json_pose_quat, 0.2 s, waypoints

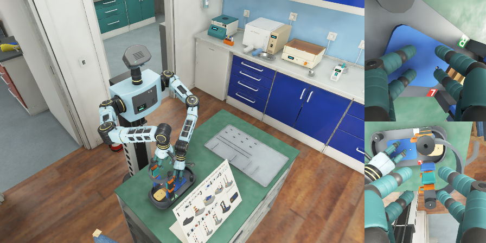R 556 -238 345, -4 0 -100, -5 -100 0, 32, tips 18 -24 131, 19 24 131, -19 24 131, -19 -24 131. L 537 -126 61, 24 -39 -89, 46 -76 45, 23, tips 19 20 132, 19 -19 132, -19 -20 131, -19 20 131. Base. Camera 1158 -712 1314, -52 53 -67, 71 70 -1
{"right": {"position": [0.556, -0.238, 0.345], "rotation": [0.001, -0.999, 0.027, 0.022], "gripper": 0.032, "thumb": [0.018, -0.024, 0.131], "index": [0.019, 0.024, 0.131], "middle": [-0.019, 0.024, 0.131], "ring": [-0.019, -0.024, 0.131]}, "left": {"position": [0.537, -0.126, 0.061], "rotation": [0.224, 0.937, 0.262, 0.064], "gripper": 0.023, "thumb": [0.019, 0.020, 0.132], "index": [0.019, -0.019, 0.132], "middle": [-0.019, -0.020, 0.131], "ring": [-0.019, 0.020, 0.131]}, "base": [0.000, 0.000, 0.000]}

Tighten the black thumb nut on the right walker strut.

{"right": {"position": [0.570, -0.239, 0.345], "rotation": [0.001, -0.986, -0.164, 0.014], "thumb": [0.018, -0.024, 0.132]}, "left": {"position": [0.537, -0.126, 0.055], "rotation": [0.225, 0.937, 0.261, 0.063], "gripper": 0.030, "index": [0.019, -0.026, 0.134], "middle": [-0.019, -0.033, 0.133]}}
